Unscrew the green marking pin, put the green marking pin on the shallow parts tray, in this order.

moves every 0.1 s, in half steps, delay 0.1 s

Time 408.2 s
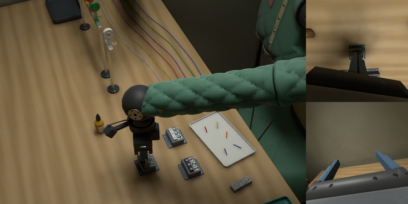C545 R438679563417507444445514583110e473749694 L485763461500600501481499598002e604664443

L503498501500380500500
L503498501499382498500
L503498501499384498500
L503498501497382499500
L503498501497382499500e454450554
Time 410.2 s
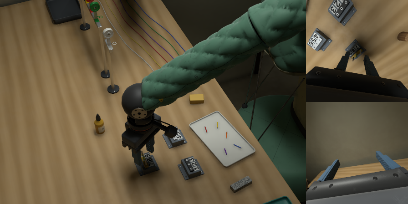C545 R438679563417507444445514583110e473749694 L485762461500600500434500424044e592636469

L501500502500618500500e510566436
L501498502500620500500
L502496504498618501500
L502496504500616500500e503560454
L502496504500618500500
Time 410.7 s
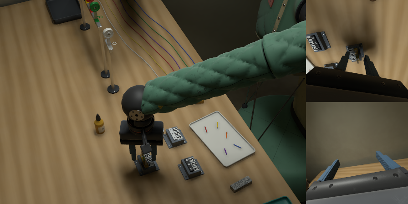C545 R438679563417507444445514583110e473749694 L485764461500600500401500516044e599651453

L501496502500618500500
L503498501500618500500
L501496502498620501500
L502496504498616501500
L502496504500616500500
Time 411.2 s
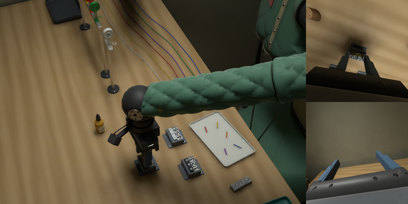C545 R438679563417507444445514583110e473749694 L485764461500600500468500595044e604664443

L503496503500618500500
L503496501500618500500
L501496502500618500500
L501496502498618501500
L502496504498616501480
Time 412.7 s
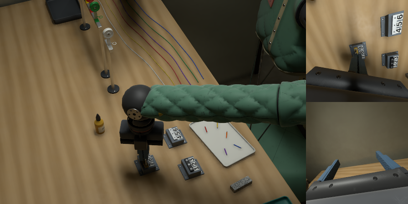C545 R438679563417507444445514583110e473749694 L485764461500600500600500501002e607679435

L501496502500384500500e478480514
L501496502500380500500
L501496502500382500500
L501496502500382500500
L501496502498384501500
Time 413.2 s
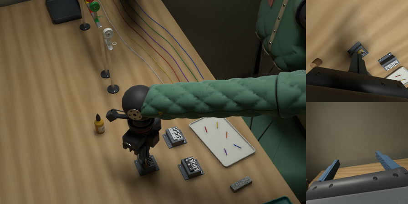C545 R438679563417507444445514583110e473749694 L485763461500600500548499588002e606672439

L503496501500380500500
L503496501500382500500
L503496501500384500500
L501496502498382501500
L501496502500382500500e465454540
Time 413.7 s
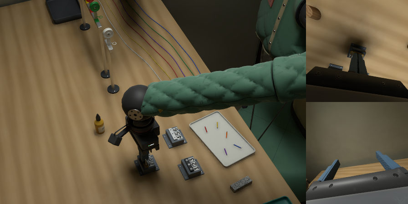C545 R438679563417507444445514583110e473749694 L485763461500600501446500584002e603662445

L503496501500382500500
L503496501500380500500
L503496501499384498500
L503496501499382498500e451450557
L503496501499382498500
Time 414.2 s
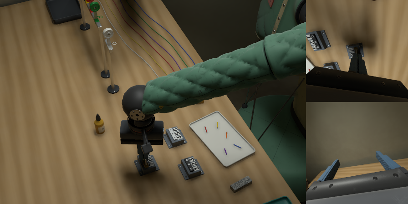C545 R438679563417507444445514583110e473749694 L485763461500600501400500494002e599649455

L503492501497384499500
L503488501497404499500e454458558
L503488501497448499500e464478536
L503488501498484501500e475498513
hold
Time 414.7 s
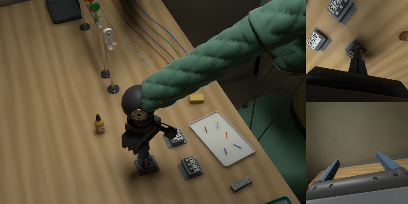C545 R438679563417507444445514583110e473749694 L485763461500600500440500420002e592637469

hold
L503488501499502498512
hold
hold
hold
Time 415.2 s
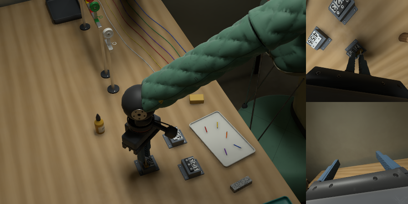C545 R438679563417507444445514583110e473749694 L485763461500600500441500419014e592636469

L501502502500522500530
L501506502500566500500
L503506501500602500500e509560439
L503500501498616501500
L501496502498618501500
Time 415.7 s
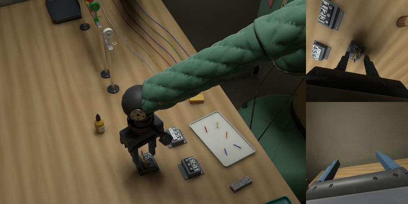C545 R438679563417507444445514583110e473749694 L485764461500600500414500450044e595642462

L502496504500620500500e506566447
L501496502500616500500
L501496502500618500500
L502496504500616500500
L502496504500618500500
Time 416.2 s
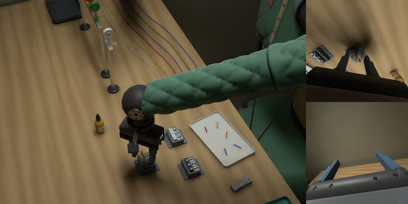C545 R438679563417507444445514583110e473749694 L485763461500600500415500552044e602657448

L501496502500618500500
L503498501500618500500
L503496503498618501500
L503496503498616501500
L501496502500616500500
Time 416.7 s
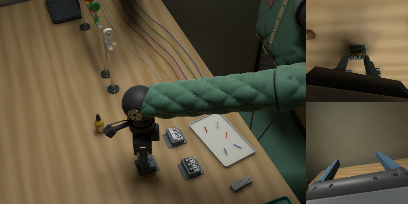C545 R438679563417507444445514583110e473749694 L485764461500600500505500600044e605669440

L501498502500616500500
L501496502500620500500
L502496504498618501500
L502496504498618501480
L502496504500614500500
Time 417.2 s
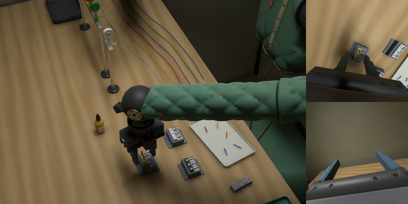C545 R438679563417507444445514583110e473749694 L485764461500600500590500543044e607677436

L503496501500596500460
L503496501500554500471
L501496502
hold
L503496503498482501500
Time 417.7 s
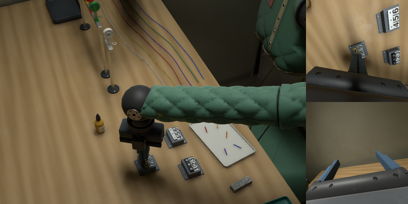C545 R438679563417507444445514583110e473749694 L485763461500600500598500479002e607681435

L503496503498440501500
L503496503500404500500
L501496502502386499500
L501496502502382499500
L501496502500382500500e478480514
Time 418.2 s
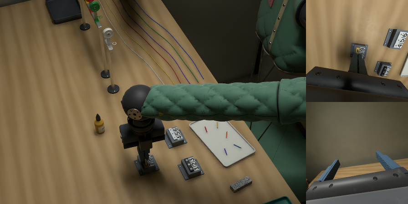C545 R438679563417507444445514583110e473749694 L485763461500600500589500546002e606675437

L501496502500380500500
L501496502500384500500
L501496502500382500500
L501496502498382501500
L503496501498380501500
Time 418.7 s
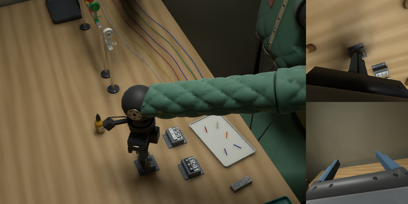C545 R438679563417507444445514583110e473749694 L485763461500600501513499599002e605669440

L503496501500384500500
L503496501500382500500
L503496501500380500500
L503498501500384500500e464454541
L503498501500384500500
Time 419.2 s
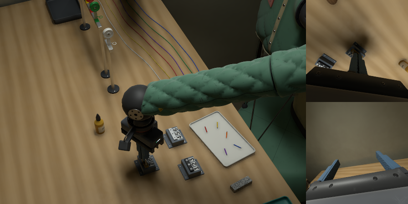C545 R438679563417507444445514583110e473749694 L485763461500600500418500558002e602659447

L503498501499384498500
L503498501499384498500
L503496501499382498500e450450560
L503492501497382499500
L503488501497396499500
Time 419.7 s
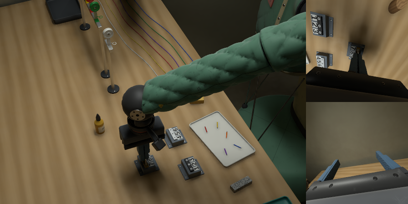C545 R438679563417507444445514583110e473749694 L485763461500600501410500457002e596645459

L503488501497440499500
hold
hold
hold
L503488501500502500512
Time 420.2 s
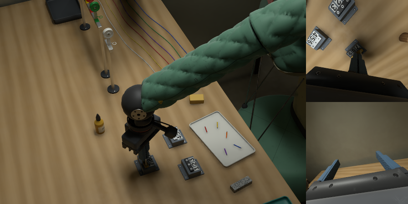C545 R438679563417507444445514583110e473749694 L485763461500600500441500419002e592638468

hold
hold
hold
L501500502500514500530
L501504502498556501500e492536468
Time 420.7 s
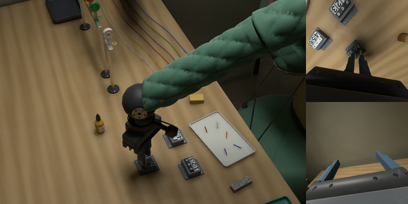C545 R438679563417507444445514583110e473749694 L485762461500600500441500419014e593637467

L501504502498598501500
L503502501500616500500e509564439
L503498501500616500500
L502496504500616500500
L502496504500618500500
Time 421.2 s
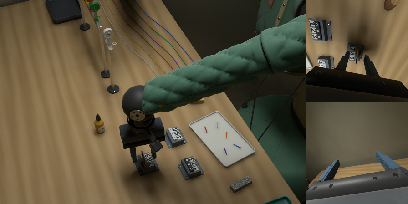C545 R438679563417507444445514583110e473749694 L485763461500600500401500486044e598648455

L501496502500620500500e500558461
L501496502498616501500
L502496504498618501500
L503496503500618500500
L503498501500618500500
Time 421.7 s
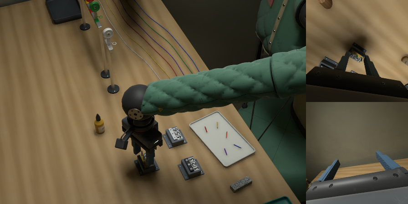C545 R438679563417507444445514583110e473749694 L485763461500600500441500581044e604662445

L501496502500618500500
L501496502500618500500
L501496502498616501500
L503498503498616501500
L502496504498616501500
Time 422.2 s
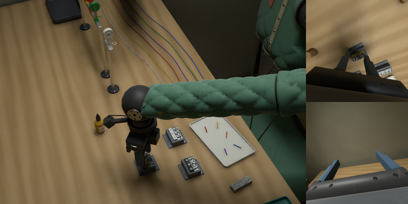C545 R438679563417507444445514583110e473749694 L485764461500600500542500591044e606673438

L502496504500618500500
L501496502500618500480
L501496502498616501500
L503498501498604501460
L503496501500564500475
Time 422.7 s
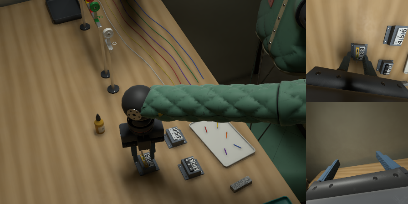C545 R438679563417507444445514583110e473749694 L485763461500600500600500508025e607680435

L501496502500524500500
hold
L503496503498490501500
L503496503500450500500
L503496503500410500500e483486510
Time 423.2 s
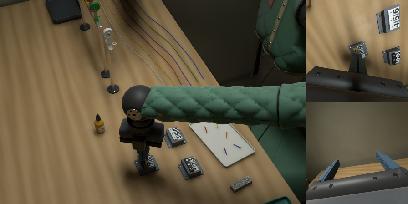C545 R438679563417507444445514583110e473749694 L485764461500600500598500482002e607681435

L502496504500388500500
L502496504502382499500
L501496502502384499500
L501496502500382500500
L501496502500380500500
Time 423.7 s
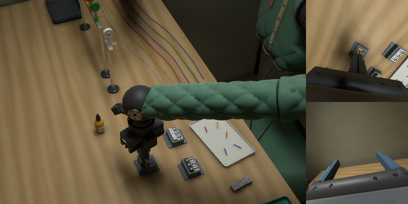C545 R438679563417507444445514583110e473749694 L485764461500600500573500569002e606675437

L501496502500380500500
L501496502500382500500
L503496501500382500500
L503496501500384500500
L503496501500382500500
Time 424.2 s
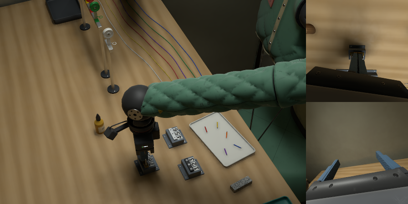C545 R438679563417507444445514583110e473749694 L485764461500600500474500596002e604666442

L501496502498382501500
L503496501499382498500
L503496501499384498500
L503496501500382500500
L503496501498382501500
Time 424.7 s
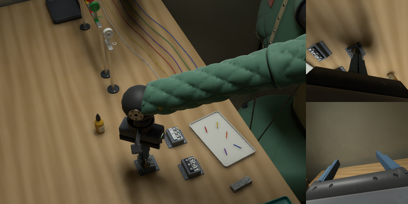C545 R438679563417507444445514583110e473749694 L485764461500600501403500523002e601654451

L503496501500382500500
L503492501499384498500e450450560
L503488501499390498500e450450564
L503488501497430499500
hold
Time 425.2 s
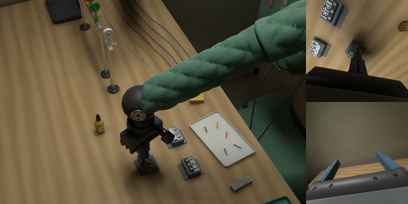C545 R438679563417507444445514583110e473749694 L485763461500600501432501427002e594640464

hold
hold
L503488501499500498512
hold
hold
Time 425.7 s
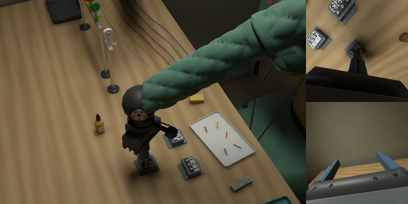C545 R438679563417507444445514583110e473748694 L485763461500600501441500419010e593638467

L501496502498502501500
L501498502498510501530
L501502502500548500500
L501504502500590500500
L503504501500614500500e509566439
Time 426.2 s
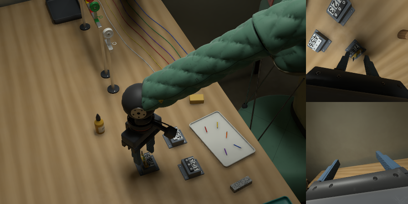C545 R438679563417507444445514583110e473749694 L485763461500600500431500428044e594640464

L503498501500616500500
L502496504500616500500
L502496504500616500500
L502496504500616500500e499556463
L501498502500620500500
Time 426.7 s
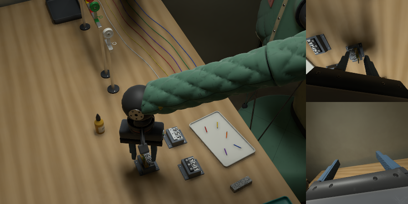C545 R438679563417507444445514583110e473749694 L485763461500600500403500524044e601655450

L501496502500618500500
L503496501500618500500
L503496503498618501500
L502496504498616501500
L502498504500620500500
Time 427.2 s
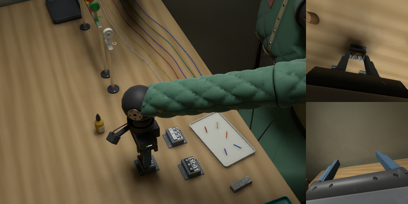C545 R438679563417507444445514583110e473749694 L485763461500600500474500597044e605667441

L501496502500618500500
L503498501500618500500
L501496502500616500500
L501496502500616500500
L501496502498620501480
